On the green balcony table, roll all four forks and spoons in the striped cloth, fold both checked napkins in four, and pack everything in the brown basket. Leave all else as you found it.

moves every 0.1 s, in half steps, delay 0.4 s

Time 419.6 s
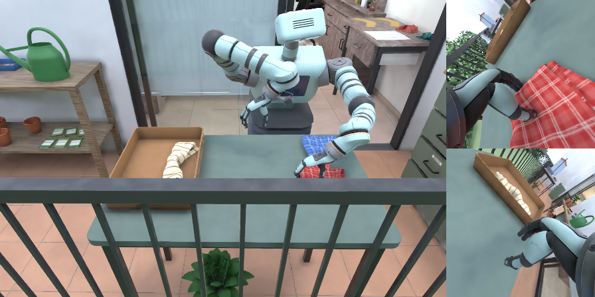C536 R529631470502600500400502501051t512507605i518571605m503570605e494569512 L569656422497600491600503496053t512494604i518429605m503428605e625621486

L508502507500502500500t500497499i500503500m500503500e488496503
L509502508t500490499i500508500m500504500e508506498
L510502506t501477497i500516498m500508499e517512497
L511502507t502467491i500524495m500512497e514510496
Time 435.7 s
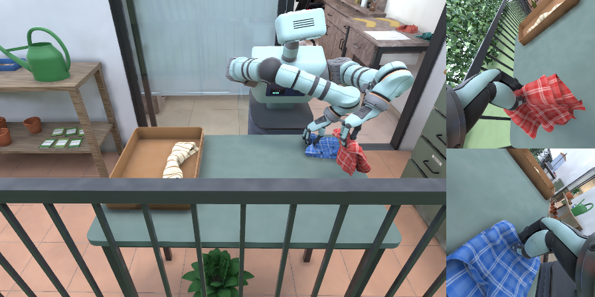C536 R585654470501600500400501505000t514536603i517549605m504549605e544592500 L592618420501600497590500543000t508461601i519457604m505450606e645603488

R501472502500492500500t500501500m500499500
R503468501500492500500t499501500i500499499
R503468501500490500500
R504464502500490500500t499501500i500499500
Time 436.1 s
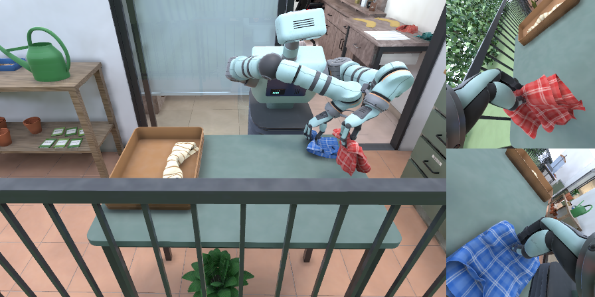C536 R585649470501600500400501502001t513534604i518548605m504548605e545588502 L592618420501600497590500543000t508461601i519457604m505450606e645603488

R502470503500494500500t500501500
hold
Rt500501500
hold
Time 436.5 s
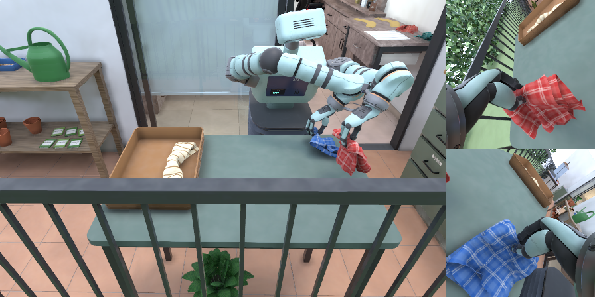C536 R586642470501600500400501495002t513533604i518548605m504548605e546583505 L592618420501600497590500543000t508461601i519457604m505450606e645603488

hold
hold
hold
R498496501
Rt500504500i500497500m499497500
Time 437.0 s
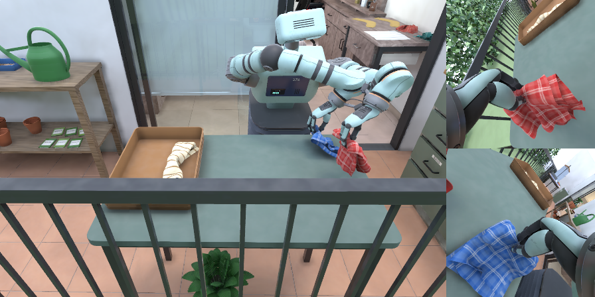C536 R587640470501600500400501494003t513533605i518548606m504548605e546582506 L592618420501600497590500543000t508461601i519457604m505450606e645603488

R497494502499498503500t500506500i500494500m499495500e504510495
R497492502m500495500e504510495 L499496505500498500500
R497486502500494500500t500507499i500492498m500494499e499502498 L500494504500494500500
R496480500500488500500t500504498i499491497m500493499 L503490505500488500500
R492470498500486500500t500508498i499494498m500497498 L507484508498486501500
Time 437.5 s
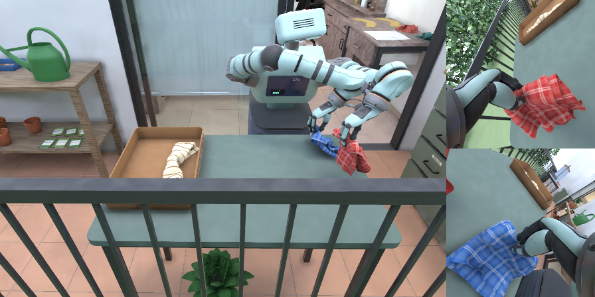C536 R587640470500600500400500493001t513533606i518547606m503547606e546582505 L592618420501600497590500543000t508461601i519457604m505450606e645603488

R490460499500488500500t501519495i498490497m501495497 L509480508498486501500
R489454497500488500500t502528491i498485494m501493496 L512478509500486500500
R488454495500486500500t503532487i498481491m501490495 L513478511500486500500
R485456495500486500500 L511482512500488500500
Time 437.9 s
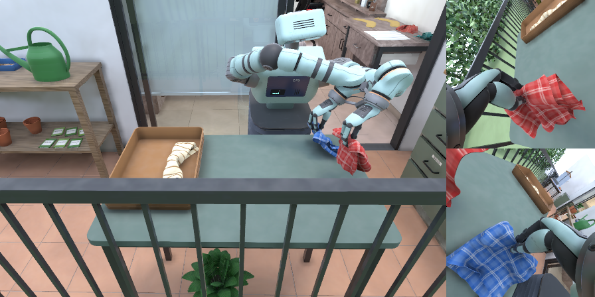C536 R586636469499600500401499486001t513531606i518544606m503544607e545580506 L593616421501600497587500550000t508461601i519457604m505450606e648603489

R484460493500486500500i500480491 L511482512500486500500
R480462493500480500500 L511484512502482499500
R474466494500476500500 L510484513502480499500
R466466494500472500500 L508486518501478502500
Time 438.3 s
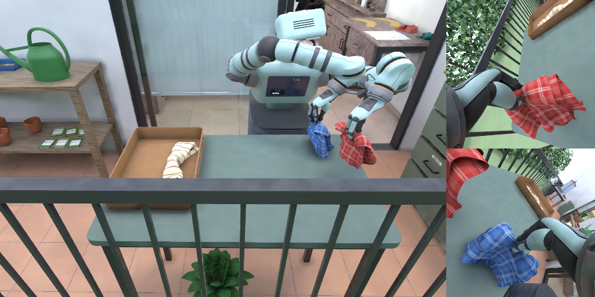C536 R584627468499600500403499476000t512534606i517547607m502545607e542573509 L596612422501600497581501558000t508461601i519457604m505450606e652601490

R459466493500472500500e443488493 L509486520501478502500
R454466492500474500500e437494490 L510486522501478502500
R448468490500472500500e434490497 L510486525501478502500
R444470491500472500500e431488505 L510488525500478500500
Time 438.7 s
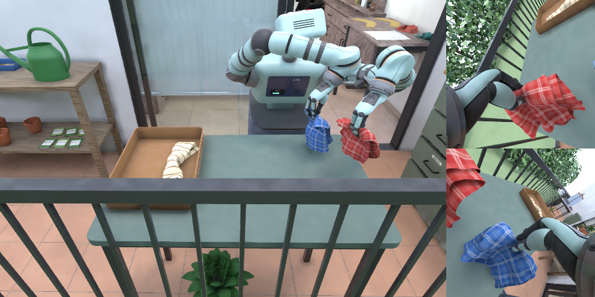C536 R578619466499600500409500459000t513534606i518547607m502545607e535568511 L599610425502600498571500570000t508461601i519457604m505450606e656599492

R440470493500474500500 L511488526500478500500
R440474493500474500500 L509492527503478501500
R443478493500472500500 L508490526503478501500
R444484495500472500500 L507492524501478502500
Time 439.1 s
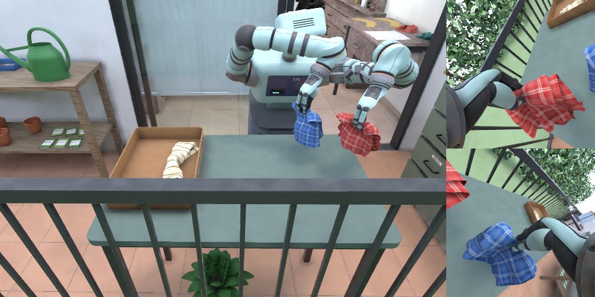C536 R568612463500600500420500440000t513534606i518547607m502545607e519565511 L601607430501600498558501581000t508461601i519457604m505450607e662596495

R447488496500474500500 L505494525501478502500
R449490495500474500500 L503496526502478499500i497517491
R451492496500474500500 L502496524502478499500
R452494497500474500500 L502496524500478500500
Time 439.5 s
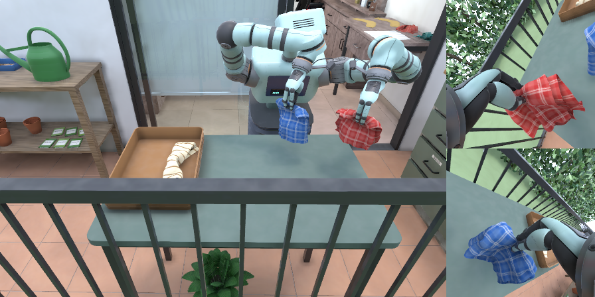C536 R555608462500600500434500425000t513534606i518547607m502545607e503564514 L604606435500600499543501590000t508461601i519457604m505450607e667593498

R452494497500474500500 L502496524500478500500
R452494497500474500500 L504496523500478500500
R452496497500474500500 L502496524500478500500
R453496499500474500500 L502496524502478499500
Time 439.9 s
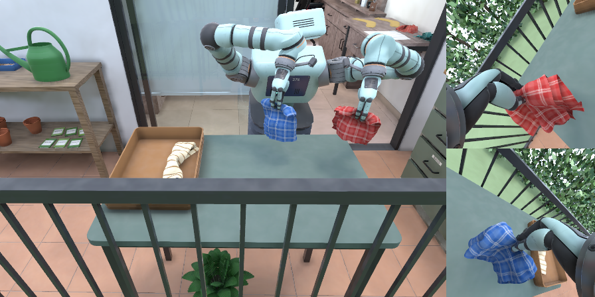C536 R544607460500600500451500413000t513534606i518547607m502545607e489566518 L604606440500600500527500596000t507461601i519457604m505450607e669590501

R453496499500474500500 L502496524500478500500
R453494499500474500500 L501496525500478500500
R453494499500474500500 L502496527502476499500
R453496499500476500500 L503496526500478500500
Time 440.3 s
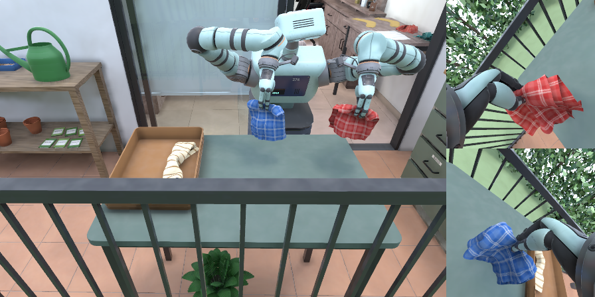C536 R533607459500600500470500405000t513534606i518547607m502545607e477571522 L605606445500600500510500600000t507461601i518457604m505450607e670587503

R456496500500476500500 L501496522500480500500
R473498502 L502498515500486500500
R492498502498496501500 L500498507
hold
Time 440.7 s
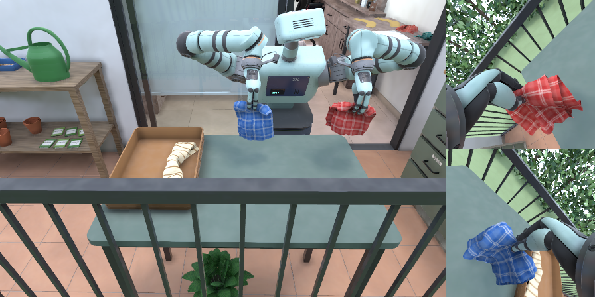C536 R523606459501600500489500401000t513534606i518547607m502545607e467576528 L606606450500600500492500600000t507461601i518457604m505450607e669582505

hold
hold
hold
R502496503
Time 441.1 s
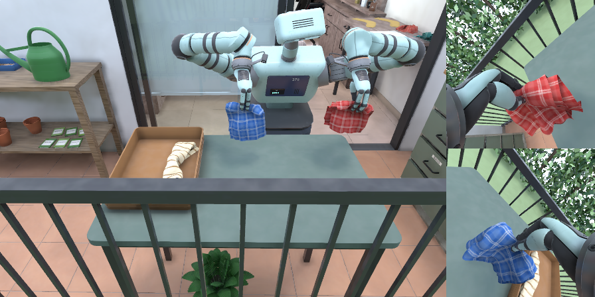C536 R519606459500600499496499400000t513534606i518547607m502545607e464578530 L605606451500600500486500599000t507461601i518457604m505450607e669581506

hold
hold
hold
hold
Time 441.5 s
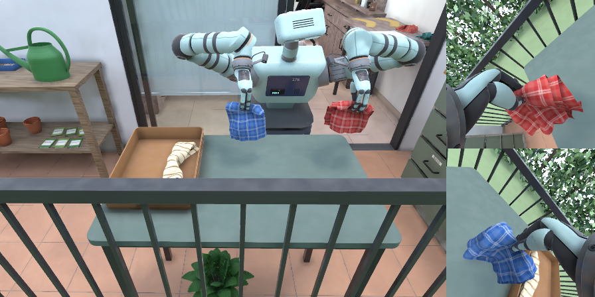C536 R520606459500600499496499400000t513534606i518547607m502545607e464577530 L605606451500600500486500599000t507461601i518457604m505450607e669581506

hold
R502496503
hold
R501496502
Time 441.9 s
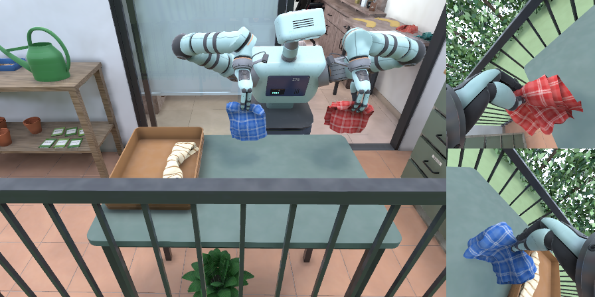C536 R520606459500600499496499400000t513534606i518547607m502545607e464577530 L606606451500600500486500599000t507461601i518457604m505450607e669581506

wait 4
L501494502
R501488502 L501488502
R501478502 L500484504
R500474504 L500480504
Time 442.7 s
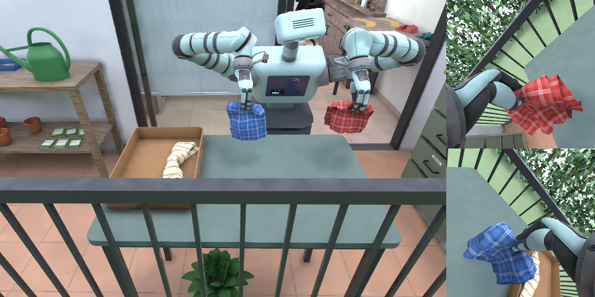C536 R520606459500600499496499400000t513534606i518547607m502545607e464577530 L606606451500600500486500599000t507461601i518457604m505450607e669581506

R500474504 L501480502
L501488502
R501494502
hold
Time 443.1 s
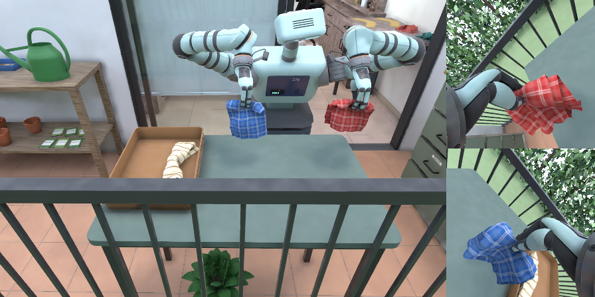C536 R520603459500600499496499400000t513534606i518547607m502545607e465576530 L606604451500600500486500599000t507461601i518457604m505450607e668579506

hold
hold
hold
L502496503
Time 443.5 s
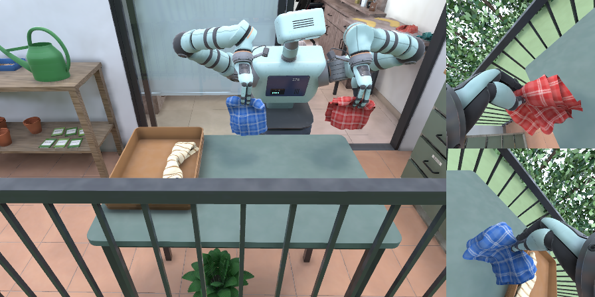C536 R520601459500600499496499400000t513534606i518547607m502545607e465576530 L606603451500600500486500599000t507461601i518457604m505450607e668579506

L504496502
hold
hold
hold
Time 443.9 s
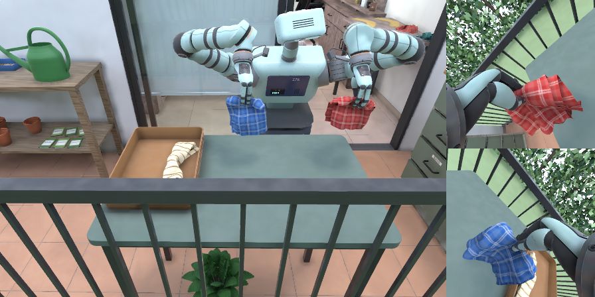C536 R520601459500600499496499400000t513534606i518547607m502545607e465576530 L606602451500600500486500599000t507461601i518457604m505450607e668579506

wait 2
B501498500
B502490500
R498498501502500499500 B503480500
B504470500
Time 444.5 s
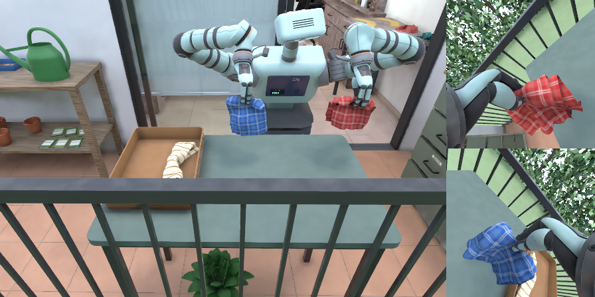C536 R520601459500600499496499400000t513534606i518547607m502545607e465576530 L606602451500600500486500599000t507461601i518457604m505450607e668579506

B506461499
B507452499
B508445499
B509441500
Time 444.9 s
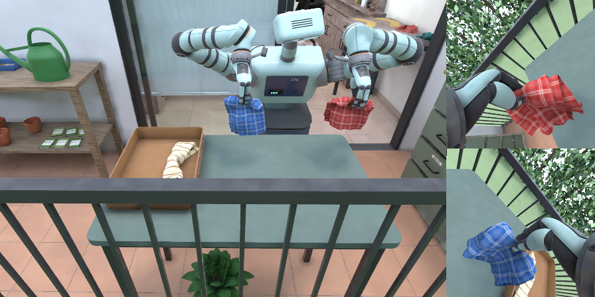C536 R515601458500600500496500400000t513534606i518547607m502545607e457576529 L601603451499600500486500599000t507461601i518457604m505450607e660579505

B510438500
B510436499
B510435499
B510437499
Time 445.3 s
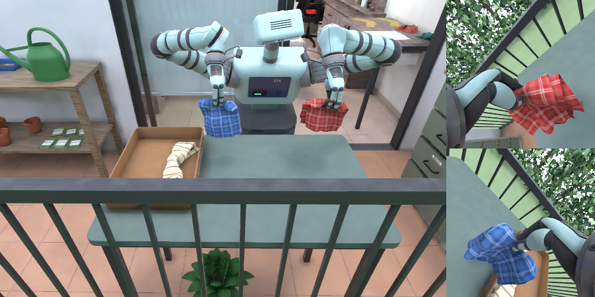C536 R491601456500600500495500400000t513534606i518547607m502545607e433576527 L577602448500600500487500599000t507461601i518457604m505450607e636579503

B509441499
B508447499
L506496503500500500500 B507453499
R509494504 B506461500
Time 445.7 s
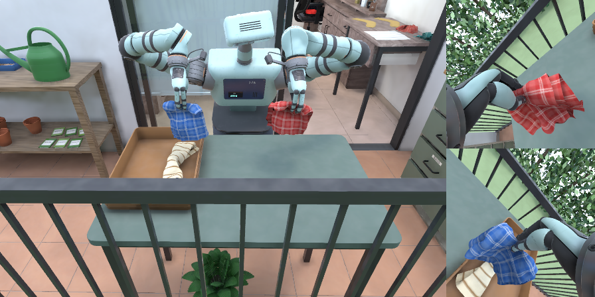C536 R462601453500600500495500400000t513534606i518547607m502545607e404576524 L548602445500600500487500599000t507461601i518457604m505450607e607579499

B505470500
B503480500
B501491500
L506498503
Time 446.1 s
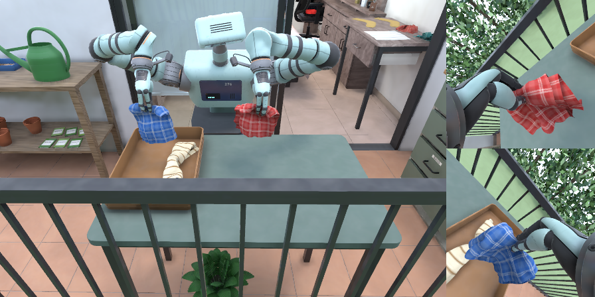C536 R438602450501600500495500400000t513534606i518547607m502545607e383576522 L524602443500600500487500599000t507461601i518457604m505450607e586579497

hold
hold
hold
hold
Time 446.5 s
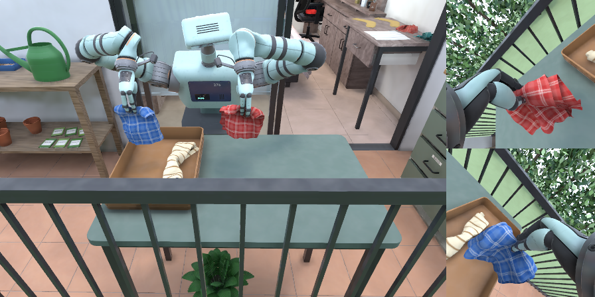C536 R431602450501600500495500400000t513534606i518547607m502545607e378575521 L517602442500600500487500599000t507461601i518457604m505450607e580579496

hold
hold
hold
hold
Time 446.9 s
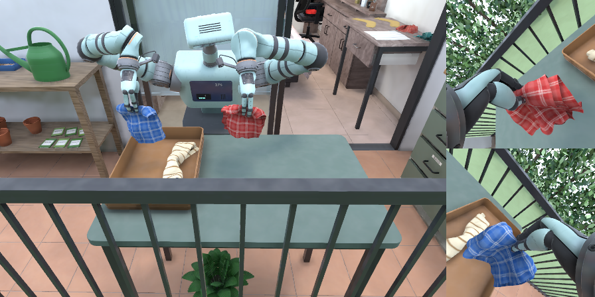C536 R432601450500600500495500400000t513534606i518547607m502545607e378576522 L517602442500600500487500599000t507461601i518457604m505450607e580579496

hold
hold
hold
hold
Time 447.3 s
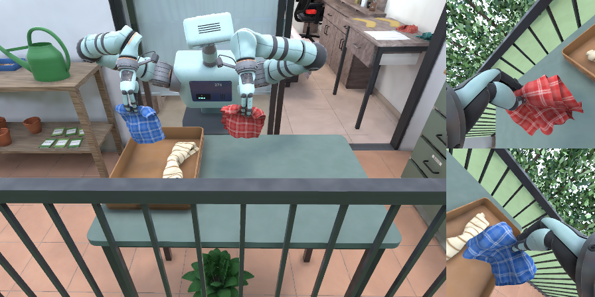C536 R432601450500600500495500400000t513534606i518547607m502545607e378576522 L518602442500600500487500599000t507461601i518457604m505450607e580579496

hold
hold
hold
hold
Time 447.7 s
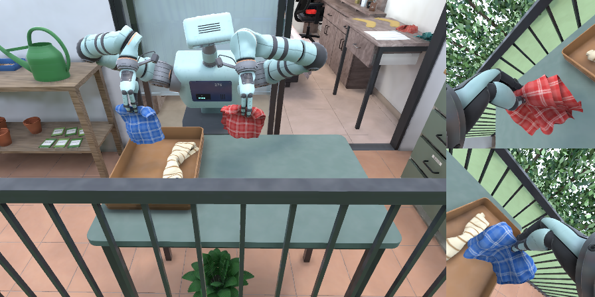C536 R432601450500600500495500400000t513534606i518547607m502545607e378576522 L517602442500600500487500599000t507461601i518457604m505450607e580579496

hold
hold
hold
hold
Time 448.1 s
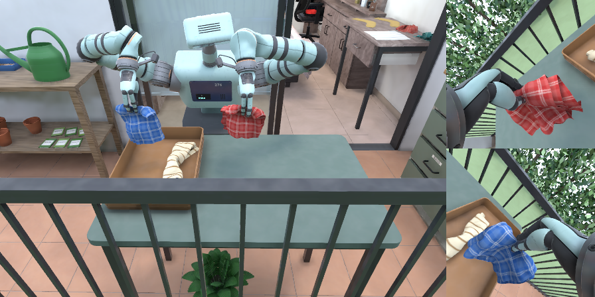C536 R432601450500600500495500400000t513534606i518547607m502545607e378576522 L517602442500600500487500599000t507461601i518457604m505450607e580579496

hold
hold
hold
R502518508503500501500
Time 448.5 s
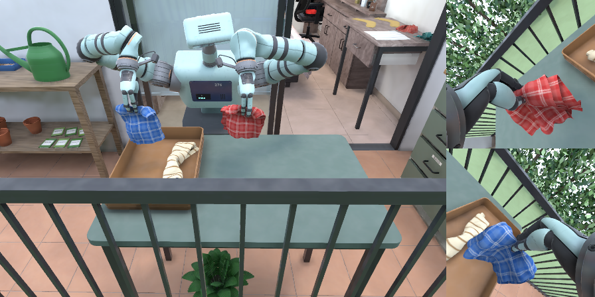C536 R432601450500600500495500400000t513534606i518547607m502545607e378576522 L517602442500600500487500599000t507461601i518457604m505450607e580579496

R503538512504500500500
R503542512507500500500
R503540510507498500500
R502540508507498500500
